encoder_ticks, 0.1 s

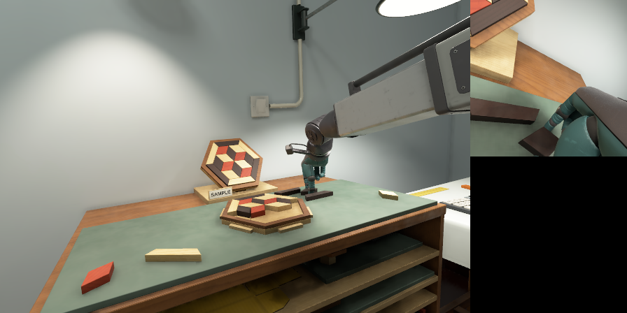R joints 18 77 187 -22 -42 35, 768 -271 858, 4 -3 -100, 75 -66 5, 20, tips 15 18 122, 16 70 123, 7 36 85, -8 31 77, -18 32 69. Torso joints 700. Base. Camera 269 353 1077, 82 -56 -13, -57 -82 -6
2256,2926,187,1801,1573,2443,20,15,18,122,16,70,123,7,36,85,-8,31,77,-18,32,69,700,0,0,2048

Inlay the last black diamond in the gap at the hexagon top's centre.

2257,2925,187,1799,1575,2444,0,16,30,120,17,60,121,7,34,81,-8,30,73,-16,31,65,700,0,0,2048
